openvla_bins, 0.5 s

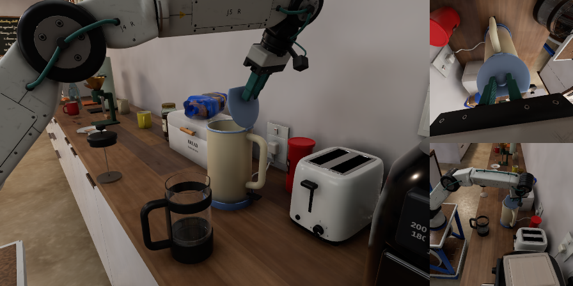R 90 -122 672, -33 73 60, -67 27 -70, 23. Camera 436, -2 -94 -34

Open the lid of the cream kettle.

135 130 122 130 127 131 35
